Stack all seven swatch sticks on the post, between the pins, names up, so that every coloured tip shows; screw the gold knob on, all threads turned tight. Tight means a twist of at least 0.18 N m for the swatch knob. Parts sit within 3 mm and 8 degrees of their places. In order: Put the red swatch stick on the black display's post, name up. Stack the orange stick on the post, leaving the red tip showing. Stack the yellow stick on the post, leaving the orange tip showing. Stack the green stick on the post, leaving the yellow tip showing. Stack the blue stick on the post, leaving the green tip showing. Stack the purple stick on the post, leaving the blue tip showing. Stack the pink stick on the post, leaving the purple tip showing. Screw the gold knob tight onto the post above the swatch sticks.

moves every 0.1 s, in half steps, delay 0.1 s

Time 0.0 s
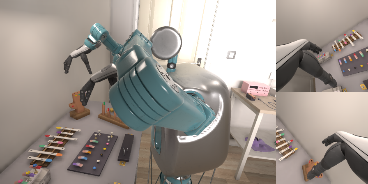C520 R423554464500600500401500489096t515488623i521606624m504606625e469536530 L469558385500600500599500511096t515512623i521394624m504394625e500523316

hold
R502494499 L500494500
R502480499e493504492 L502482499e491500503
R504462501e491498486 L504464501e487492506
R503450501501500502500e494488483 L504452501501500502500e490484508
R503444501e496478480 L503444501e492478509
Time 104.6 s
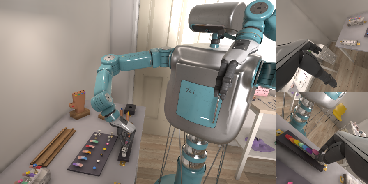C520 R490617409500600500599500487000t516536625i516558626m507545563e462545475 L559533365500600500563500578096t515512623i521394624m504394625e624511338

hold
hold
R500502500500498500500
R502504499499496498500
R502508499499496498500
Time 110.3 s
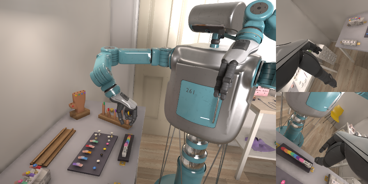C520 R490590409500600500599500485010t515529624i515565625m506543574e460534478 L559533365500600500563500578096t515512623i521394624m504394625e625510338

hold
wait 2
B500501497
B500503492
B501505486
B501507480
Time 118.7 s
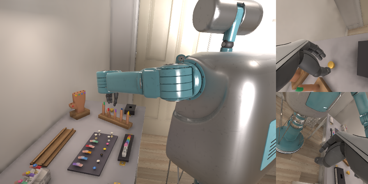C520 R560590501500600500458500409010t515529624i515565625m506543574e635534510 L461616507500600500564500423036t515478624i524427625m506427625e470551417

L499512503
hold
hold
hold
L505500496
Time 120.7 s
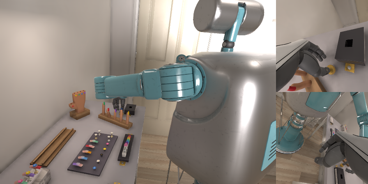C520 R560590500500600500458500409010t515529624i515565625m506543574e635534510 L473622499501600500564499423028t513477624i524434625m506434625e467555412

Lt502496500i500505500m500505500
Lt502495500i500505500m500505500
Lt502500500i500505500m500505500
Li500505500m500505500
Li500505500m500505500
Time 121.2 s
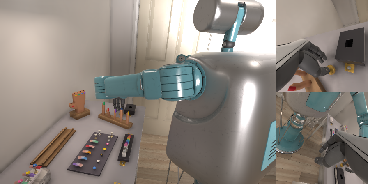C520 R560590500500600500458500409010t515529624i515565625m506543574e635534510 L473622499501600500565499424021t513477624i524442625m506442625e467555412

Li500505500m500505500
Li500506500m500505500
Lm500505500
Lt503495500i499502499m500501499
Lt503490499i499503498m500503498
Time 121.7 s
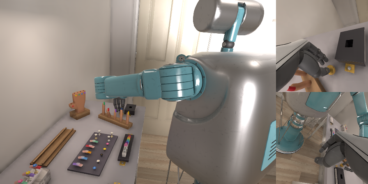C520 R560590500500600500458500409010t515529624i515565625m506543574e635534510 L473622499501600500565499424014t513477624i524449626m506449625e467555412

Lt503487499i499504498m500503498
hold
Lt503488498
Lt503488498i500502500m499502500
Lt503488498i500502500m499502500
Lm500502500
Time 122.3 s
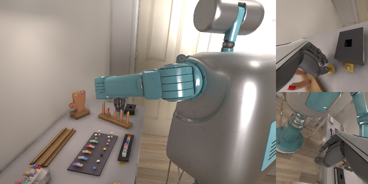C520 R560590500500600500458500409010t515529624i515565625m506543574e635534510 L473622499501600500565499424006t512474624i523453624m506452623e467555412

Lt504487498m500502500
hold
hold
Lt504487498
hold
hold
Lt504486498
Lt504486497
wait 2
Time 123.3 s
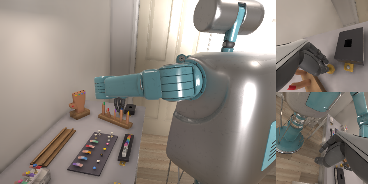C520 R560590500500600500458500409010t515529624i515565625m506543574e635534510 L473622499501600500565499424000t513469624i523455624m506454623e467555412

hold
hold
Lm500501499
L497512497t501498500i500497501m500498500
L500498500t501505501i501488502m501489501
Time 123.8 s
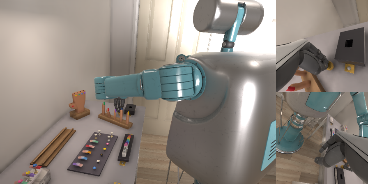C520 R560590500500600500458500409010t515529624i515565625m506543574e635534510 L473622499500600501565500424000t515463622i523455624m506454623e467555412

L501482502t500513502i502478502m501481502
L501470502t500516502i503478501m500478501
L499468503i500487500m500483501
L498478501i499491500
L500488500i499495500
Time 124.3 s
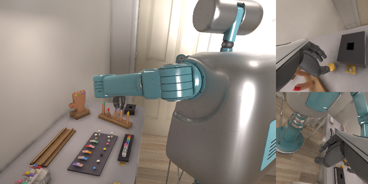C520 R560590500500600500458500409010t515529624i515565625m506543574e635534510 L473618499500600500565500424030t515477624i525433625m506431625e466553412

hold
hold
hold
hold
L513506494
L521514489e501502502
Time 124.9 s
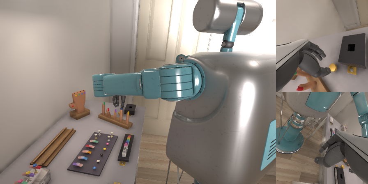C520 R560590501500600500458500409010t515529624i515565625m506543574e635534510 L474616499500600500565500424037t515479624i524428625m506428625e466553412

L516522490498500501500
L506524498
L502530499
L500528500
L500524500
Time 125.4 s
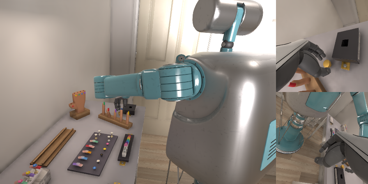C520 R560590501500600500458500409010t515529624i515565625m506543574e635534510 L476623498500600499565500424037t515479624i524428625m506428625e467555412

L500518500
hold
L500504500
hold
Lt500494500i500505500m500505500
hold
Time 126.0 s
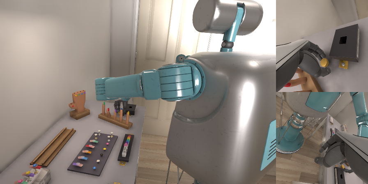C520 R560590501500600500458500409010t515529624i515565625m506543574e635534510 L476625498500600499565500424035t515479624i524428625m506428625e468557412

Lm500505500
Lt500496500i500505500m500505500
Lt500496500i500505500m500505500
Lt500496500i500505500m500505500
Lt500501500i500505500m500500499
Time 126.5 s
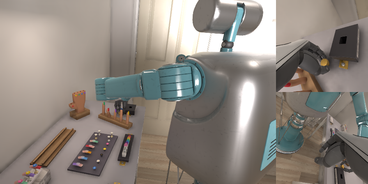C520 R560590501500600500458500409010t515529624i515565625m506543574e635534510 L476625498500600499565500424023t515473625i524435625m506435626e468557412

Lt500497499i500501499m500502499
Lt501492498i499502499m500503498
Lt501489498i499502499m500504499
Lt501492498
hold
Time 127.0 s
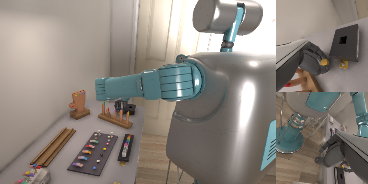C520 R560590501500600500458500409010t515529624i515565625m506543574e635534510 L476625498500600499565500424021t515471624i524436625m506436625e468557412

hold
L500494500i499504499m500505499
L500486500502500499500
L500470500t500492498
L500456500i500504499
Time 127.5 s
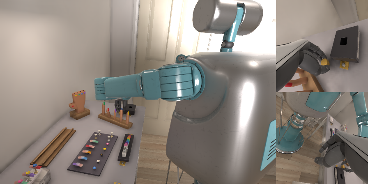C520 R560590501500600500458500409010t515529624i515565625m506543574e635534510 L476622498500600500565500424021t516472624i523436625m507436626e467555412

L498446501m500504498
L500440500e487464500
L500434500
L500432500t499491498
L500440500
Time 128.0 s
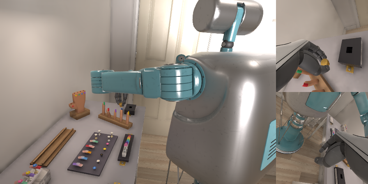C520 R560590501500600500458500409010t515529624i515565625m506543574e635534510 L476606498500600500565500424020t516472624i524436625m507436625e464547411

L500450500
L500466500
L500478500
hold
hold
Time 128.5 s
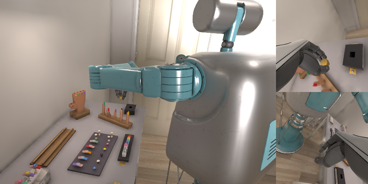C520 R560590501500600500458500409010t515529624i515565625m506543574e635534510 L476598498500600500565500424020t515471624i524436625m507436625e463543411

hold
R500496500e499510498 L500494500
R500484500e503520495 L500482500e507510496
R500468500e501518489 L500466500e514518491
R502454499e499510485 L499454498e520512491
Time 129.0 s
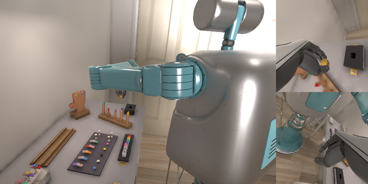C520 R560586501500600500458500409010t515529624i515565625m506543574e635537509 L476594498500600500565500424020t515471624i524436625m507436625e464545410

R500446500e495498485 L500444500e523498492
R500450500e494492487 L500452500501500502500e521490495
R500458500e494488487 L500460500t501492498m499506498e520486496
R500464500e494484487 L500464500e520484496
R499460498e492482488 L500460500e520482497
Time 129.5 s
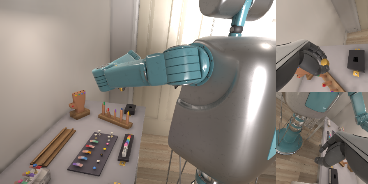C520 R560574500500600500458500409010t515529624i515565625m506543574e633534505 L476581498500600500565501424020t515472624i524437625m506436625e470542409

R500460500e492484488 L500460500e520482497
R498464501e491486486 L501464502e523486499
R498470501e490490484 L500472500e527490497
R500482500e490498484 L500482500e529500499
Re492508490 Le521510499
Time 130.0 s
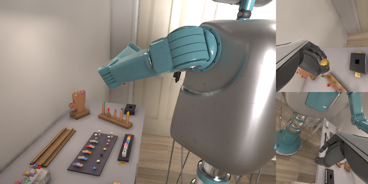C520 R560565500500600500458500409010t515529624i515565625m506543574e631531502 L476573498500600500565500424020t516472624i524437625m506437625e475539408

L500502500
hold
L500498500500500500500
L500498500
L500498500 B500500503
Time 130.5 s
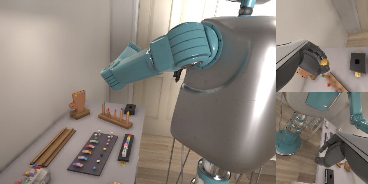C520 R560565500500600500458500409010t515529624i515565625m506543574e630532501 L476573498500600500565500424020t516472624i524437625m506437625e477540408

B500498513
B500497522
B500498521
B500499510
Lt499492498m500505498
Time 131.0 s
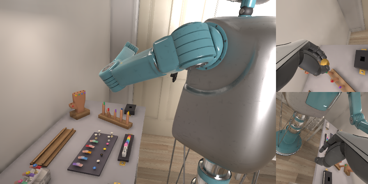C520 R554565500501600500463500407010t515529624i515565625m506543574e625532504 L470573492500600500569500427020t516472624i524437625m506437625e477540403

hold
hold
hold
L500502494
L503506484500502500500t499494499i499502499m500504498
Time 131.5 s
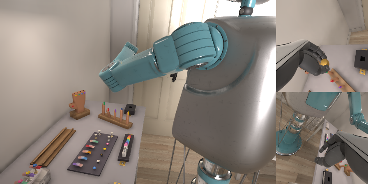C520 R554565500500600500463500407010t515529624i515565625m506543574e625532504 L471573492500600500569500427020t515472624i524437625m506436625e477540403

L506512468500506500500
L508518453499508498500
L512526435499510498500
L514532422500512500500
L517536412500514500500
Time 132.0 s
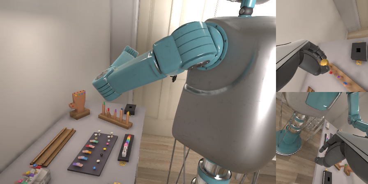C520 R554565500500600500463500407010t515529624i515565625m506543574e625532504 L474578478500600501563500422021t515472624i523437625m506437625e472547389

L517538406498516501500t500491498i500503500
L518538403497516499500m500505498e477512400
L518538403499516498500t500490497i500504499e479502399
L519538405500516500500
L519540405500516500500
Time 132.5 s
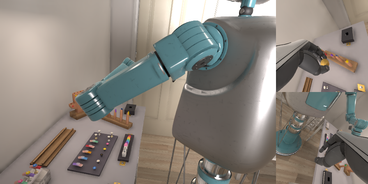C520 R554565500500600500463500407010t515529624i515565625m506543574e625532504 L478588455500600501552500415020t515471624i524437625m506436625e468550368

L518538403499516498500
L518538403497516499500
L518538403498516501500
L518540403500516500500
L518540403499516498500
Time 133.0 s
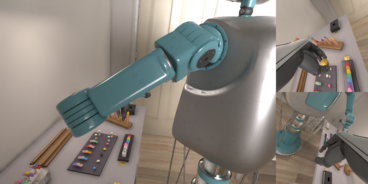C520 R554565500500600500463500407010t515529624i515565625m506543574e625532504 L484599427500600500537501407020t515471624i524437625m506436625e467543336

L517538406499516498500
L516538410500516500500
L516536416498514501500
L513532432497512499500
L509528451499508498500
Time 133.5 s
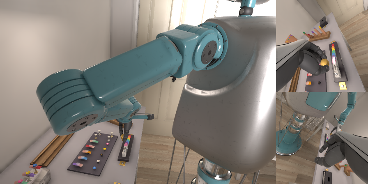C520 R555565500500600500463500407010t515529624i515565625m506543574e625532504 L488608404500600500524500403020t515471624i524437625m506436625e468529320

L506524468500504500500
L504518482500502500500
hold
hold
hold
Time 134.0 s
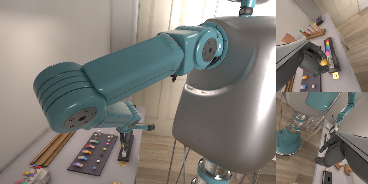C520 R554565500500600500463500407010t515529624i515565625m506543574e625532504 L489612400500600500522500403020t515471624i524437625m506436625e468527318

hold
L500502500
L499504503
L500508506
L500510506
L499510503
L498510501
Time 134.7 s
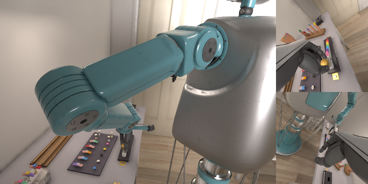C520 R554565500500600500463500407010t515529624i515565625m506543574e625532504 L489614401500600500522500403020t515471624i524437625m506436625e469529319

L500510500
L500510500
L500508500
hold
L500500500
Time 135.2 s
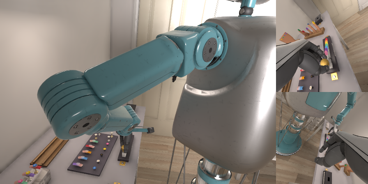C520 R555565500500600500463500407010t515529624i515565625m506543574e625532504 L489616401500600500522500403020t515471624i524437625m506436625e469531319

hold
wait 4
L497500499499522503500t501489498i499505499m500506498
L497500497499544503500m500507498
L497500497500554500500t501488497
L497500499500554500500t499489497i498506498
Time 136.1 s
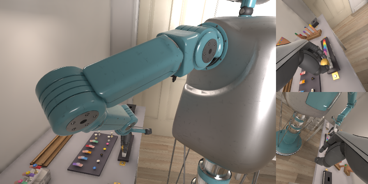C520 R555565500500600500463500407010t515529624i515565625m506543574e625532504 L489616401499600500502500400019t516471624i524436625m506436625e467527320

L497500499500554500500m500507497
L497500499500554500500
L497502499500552500500
L497502499498550501500
L496500499498550501500
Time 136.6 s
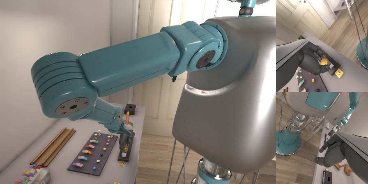C520 R555565500500600500463500407010t515529624i515565625m506543574e625532504 L489616401499600500456500410019t517470624i523436625m506437625e463524326

L496500499500552500500
L497502499500570500500
L497502499500590500500e486524551
L498500501500604500500t497490497
L498500501498608501500
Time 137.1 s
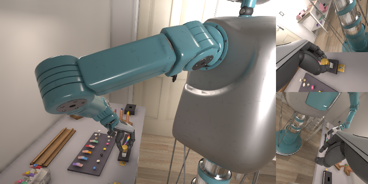C520 R555565500500600500463500407010t515529624i515565625m506543574e625533504 L489616401499600500411499454019t517470624i523436625m506436625e460529336

L498500501498608501500
L498500501498608501500
L498502501498608501500e498520587
L498502501498606501500
L498500501498606501500
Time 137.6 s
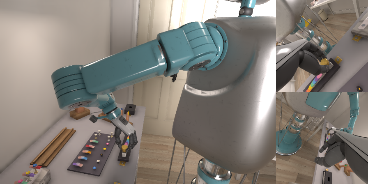C520 R554565500500600500463500407010t515529624i515565625m506543574e625532504 L489616401500600500412500548019t515471624i523436625m506436625e459535357

L499500503498608501500e505506577
L501502502499608503500
L501500502501604502500t499491498i500505499m500506498e508496561
L500500500500588500500t500496499i500502499m500503499
L500500500498566501500t500501500i500499500m500499500
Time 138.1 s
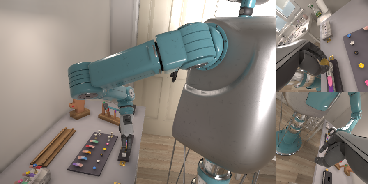C520 R554565500500600500463500407010t515529624i515565625m506543574e625532504 L489616401499600500481500598019t515471624i523437625m506436625e460536371

L500500500498520501500t500501500
L500502500500474500500t500501500i500498500m500498500
L498502501500434500500t500502500i500498500m500498500
L500500500500410500500t500502500i500497500m500498500
L500500500502398499500m500498500
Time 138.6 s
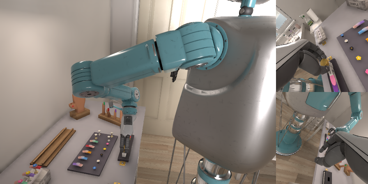C520 R554565500500600500463500407010t515529624i515565625m506543574e625532504 L489616401499600499477500597025t515474624i524434625m506433625e460536370

L499500498502394499500e489490436
L497500499500394500500
L497500499500394500500
L499500498502396499500i500499500
L499500498502396499500t501501500
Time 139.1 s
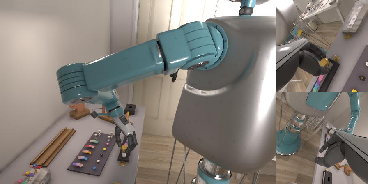C520 R554565500500600500463500407010t515529624i515565625m506543574e625532504 L488616401499600499411500545028t514475624i524432625m506432625e458534355

L500500500502396499500e504470418
L502500499502396499500
L501500497502396499500
L501500497500398500500
L502500499500414500500
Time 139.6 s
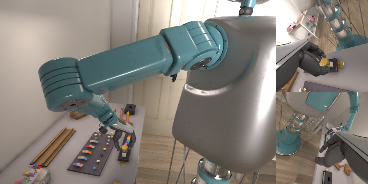C520 R554565500500600500463500407010t515529624i515565625m506543574e625532504 L488616401499600499417499444029t515475624i524431625m506431625e461526331

L502498499502434499500
L502498499502446499500
L504500499502450499500
L504500501500450500500e516510473
L503500501500448500500
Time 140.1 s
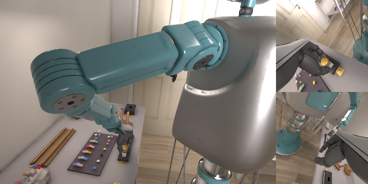C520 R554565500500600500463500407010t515529624i515565625m506543574e625532504 L489616400499600500461499408029t515475624i524431625m506431625e464524324

L500500500500446500500
L500500500502446499500e521522476
L498500501501446502500t500495500i500504500m500505500
L498500501501446502500
L499498503502460499500i500504500m500505500
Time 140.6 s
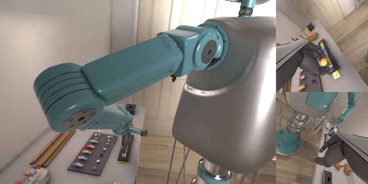C520 R554565500500600500463500407010t515529624i515565625m506543574e625533504 L489616400499600499508499400026t515474624i524433625m506434625e469530318

L500500500502480499500t500501500i500504500m500499500
Lt500497499i500501500m500501499
Lt501492498i499502499m500503499
Lt501491498m500504499
L500500500500514500500t501494499m500503499
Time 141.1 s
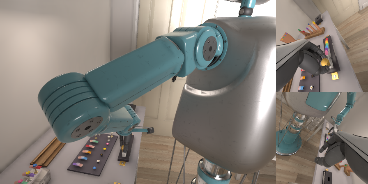C520 R554565500500600500463500407010t515529624i515565625m506543574e625533504 L489616401500600500522500402021t515472624i524435625m506436625e470531318

L500500500498536501500t501493499
L500502500498550501500t501492498i500504499m500503499
L500500500500554500500
L500500500499554498500t500491498i500505499m500504499
L500502500499554498500m500505499
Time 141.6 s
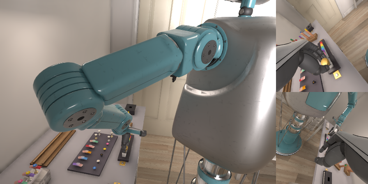C520 R554565500500600500463500407010t515529624i515565625m506543574e625533504 L489616401499600500486499401020t516471624i524434625m506436625e466526321

L500500500500552500500t500491498e480484528
L499500498500552500500t500490497i499505499m500505498
L499502498500554500500t500489497i499506499e483492531
L499502498500556500500t500489497m499506498
L500502500498570501500i499507498
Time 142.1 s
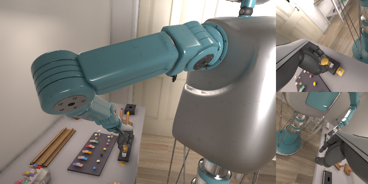C520 R555565500500600500463500407010t515529624i515565625m506543574e625532504 L488616401499600500441500419020t516470624i524434625m507436625e462524328

L500502500498590501500
L500502500500602500500
L499502498500606500500
L499502498498608501500e489530582
L499502498498606501500
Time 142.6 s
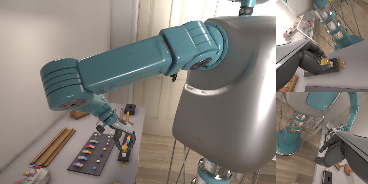C520 R555565500500600500463500407010t515529624i515565625m506543574e625532504 L489616401500600501400500490019t515470624i524435625m506436625e459531345

L499502498498606501500
L499502498498606501500
L499500498498586501500e501508567
L499500498499556503500
L497502499499538503500
